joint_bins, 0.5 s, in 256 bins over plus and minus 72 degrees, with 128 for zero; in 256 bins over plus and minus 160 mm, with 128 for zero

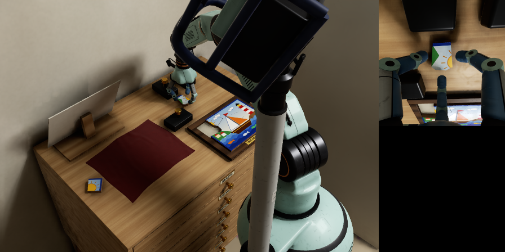R joints 15 45 80 1 51 108, 569 -153 32, -1 0 -100, -55 -84 1, 52, tips 0 -34 146, 29 17 146, -29 17 146. Torso joints 314. Base. Camera -316 697 1027, 52 -51 -69, -70 -71 0

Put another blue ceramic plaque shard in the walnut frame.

128 130 128 128 126 128 95 128 128 128 128 128 128 128 128 128 128 128 128 128
